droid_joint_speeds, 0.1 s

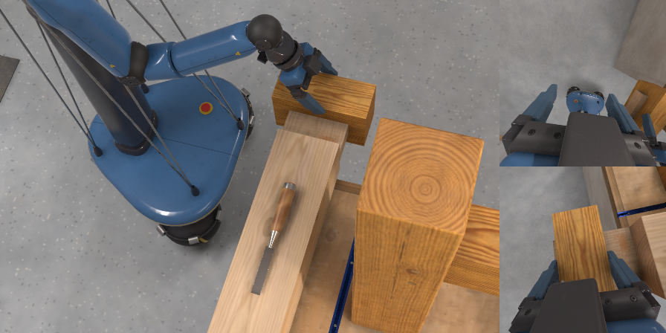R joints -17 10 104 -11 -82 16, 591 -104 139, 56 -2 -83, -2 -100 1, 90. L joints 0 47 71 1 -114 4, 682 216 251, 6 -1 -100, 7 -100 2, 94. Torso joints 819. Camera 845 -907 1637, -22 35 -91, 95 30 -11

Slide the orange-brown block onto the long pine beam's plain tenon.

[0.29, -0.08, 0.11, 0.16, 0.03, -0.27, 0.17, 0.00, 0.00, 0.00, 0.00, 0.00, 0.00, 0.00, 0.000]
